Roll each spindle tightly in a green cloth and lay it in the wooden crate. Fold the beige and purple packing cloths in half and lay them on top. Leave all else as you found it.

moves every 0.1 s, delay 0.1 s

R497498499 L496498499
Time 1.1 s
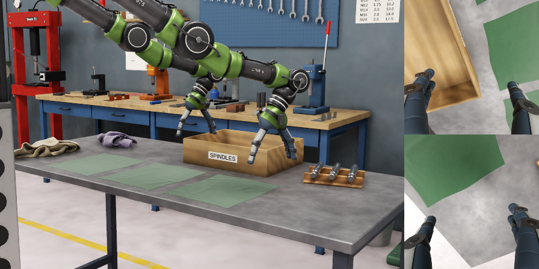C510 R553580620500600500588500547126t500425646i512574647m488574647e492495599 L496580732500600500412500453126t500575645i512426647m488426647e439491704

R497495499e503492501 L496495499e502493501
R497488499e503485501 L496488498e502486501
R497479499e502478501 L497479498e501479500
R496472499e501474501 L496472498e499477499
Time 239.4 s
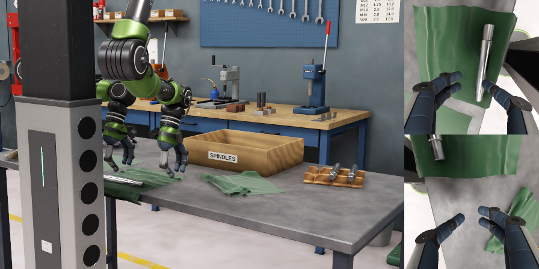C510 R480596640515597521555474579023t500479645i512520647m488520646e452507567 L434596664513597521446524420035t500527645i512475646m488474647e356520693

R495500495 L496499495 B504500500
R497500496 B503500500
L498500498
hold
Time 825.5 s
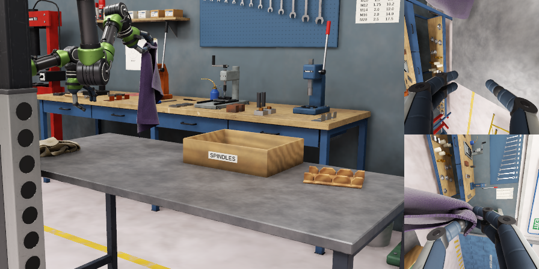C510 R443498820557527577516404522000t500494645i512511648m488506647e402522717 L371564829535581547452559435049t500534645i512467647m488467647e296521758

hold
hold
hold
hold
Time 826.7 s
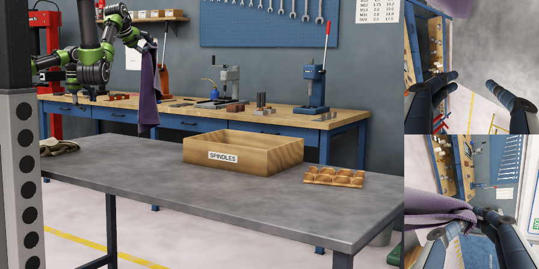C510 R443498820557527577516404522000t500494645i512511648m488506647e402522717 L371564829535581547452559435049t500534645i512467647m488467647e296521758

hold
hold
hold
hold
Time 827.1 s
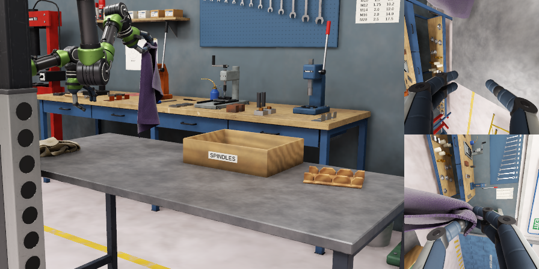C510 R443498820557527577516404522000t500494645i512511648m488506647e402522717 L371564829535581547452559435049t500534645i512467647m488467647e296521758

hold
hold
hold
hold
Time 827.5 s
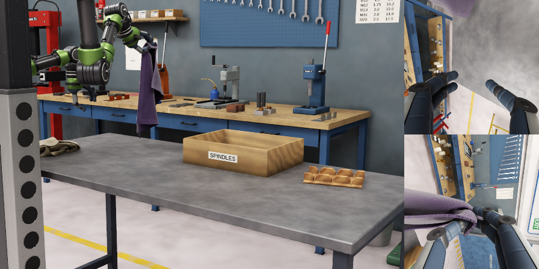C510 R443498820558527577516404522000t500494645i512511648m488506647e402522717 L371564829535581547452559435049t500534645i512467647m488467647e296521758

hold
hold
hold
hold
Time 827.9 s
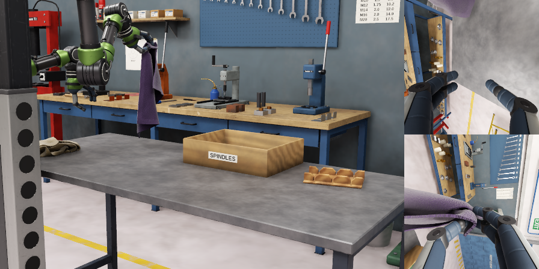C510 R443498820557527577516404522000t500494645i512511648m488506647e402522717 L371564829535581547452559435049t500534645i512467647m488467647e296521758

hold
hold
hold
hold
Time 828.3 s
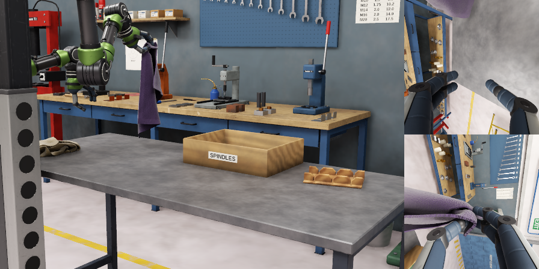C510 R443498820557527577516404522000t500494645i512511648m488506647e402522717 L371564829535581547452559435049t500534645i512467647m488467647e296521758

R498501500500498500500 L500502498499500499500t500505500i500495500m500495500
R497502503499496500500 L501504497497500499500t500513500i500486500m500487500
R495504505498493501500 L503508496494500498500i500487500
R493505508497491502500 L504510495492500497500
R492507510497489502500 L505513494490500496500
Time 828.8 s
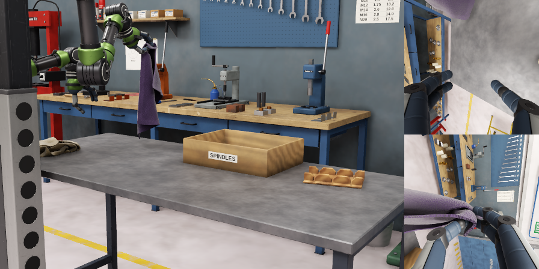C510 R443499821555528579516404523000t500494645i512511648m488506647e402522717 L372565828535582545453557433068t500544645i512458647m488458647e297521758

R491508511497487502500 L506513494489500495500
R490508511497486502500 L506513494488500495500
R490507510497485502500 L507512494488500494500
R489506510497485502500 L507511493489500494500
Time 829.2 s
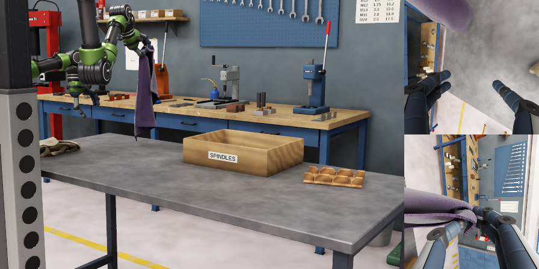C510 R439502825541533585514406530000t500494645i512511648m488506647e403522719 L374570826540585534456550426075t500547645i512454647m488455647e299522759

R489506509497485502500 L507510493489499494500
R489505508498485502500 L507509494489499494500
R489504508499485502500 L507508495489499493500
R489503507499485503500 L507507495489499493500
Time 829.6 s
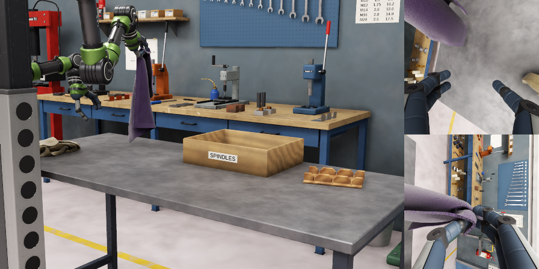C510 R436504829528536589512407534000t500494645i512511648m488506647e404522721 L376574824545586525459544420075t500547645i512454647m488455647e301522760

R489503506499485503500 L507506496489499493500
R489502505500485502500 L507505496489499492500
R489501505500485502500 L507504497490499492500
R489500504501485502500 L506503497490499492500
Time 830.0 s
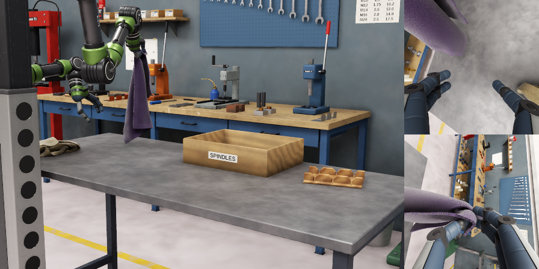C510 R432505831509538592508407537000t500494645i512511648m488506647e405521722 L379576823552584513464536414075t500547645i512454647m488455647e304523761

R489499504501485502500 L506502498490498492500
R490498503501485502500 L506501499490498492500
R490498502502485502500 L507499500491498491500
R490497501502485502500 L507499500491498491500
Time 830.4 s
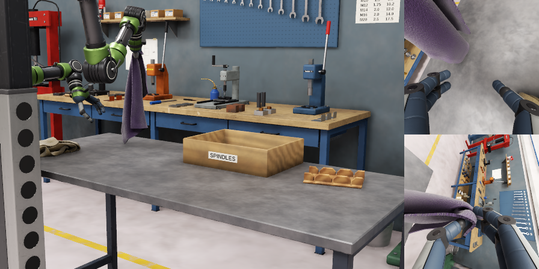C510 R428505833493537593504407537000t500494645i512511648m488506647e407521724 L382577822560580505468529410075t500547645i512454647m488455647e306523763

R490497500503485502500 L506498501491497491500
R491495500503485502500 L506497501491497491500
R491495499503485502500 L505496502492497491500
R492494498504486502500 L505495503492497490500
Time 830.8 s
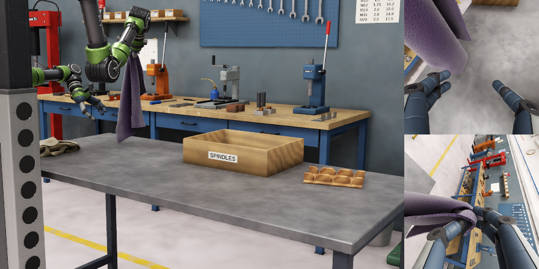C510 R424504834477534591500406535000t500494645i512511648m488506647e409520725 L384576822567574499474523406075t500547645i512454647m488455647e308523765

R491494497504486502500 L505495504492497490500
R492493497505486502500 L505494505492497490500
R493492496505486502500 L504494506493497490500
R493491496505486502500 L504493506493497490500
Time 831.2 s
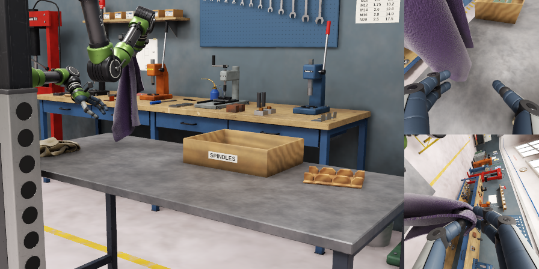C510 R422502833462529588497405530000t500494645i512511648m488506647e410520727 L386574824575566495479517404075t500547645i512454647m488455647e309523767

R494491495506486502500 L503492507493496490500
R494491494506486502500 L503491507493496490500
R495491493507486502500 L502491508493496490500
R495489492507487502500 L502491509494496489500
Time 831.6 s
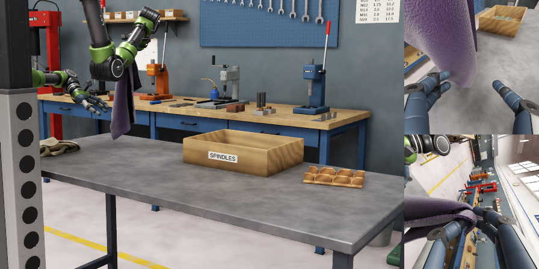C510 R419500832449523583495403524000t500494645i512511648m488506647e413519728 L387572826582558494484512402075t500547645i512454647m488455647e310523769

R496489492507487502500 L501490510494495489500
R497488491508487502500 L500489511494495489500
R498488491508487502500 L500489511494495490500
R498489490508488501500t500525485 L499490511495496490500
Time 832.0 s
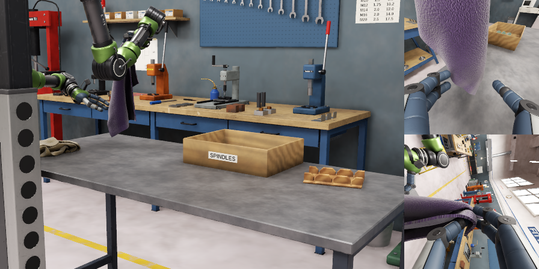C510 R418496829436515575494401515000t500495645i512511648m488506647e415519729 L388568830589545494491506401075t500547645i512454647m488455647e311523771

R498490491507489501500 L499490510496496491500
R499491492506492501500 L498492509497496492500
R499493494505494501500 L499493507497497494500
R499495495503496501500
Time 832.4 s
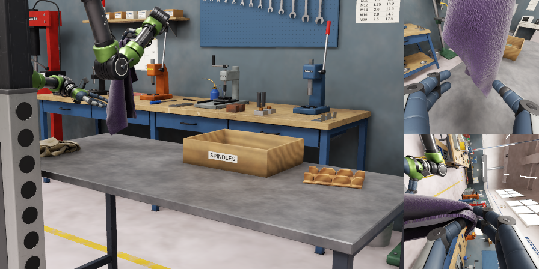C510 R417493827427509568494400506000t500495645i512511648m488506647e417518730 L388565834593536496496501400075t500547645i512454647m488455647e312523773

hold
L499499499
R500499499
hold
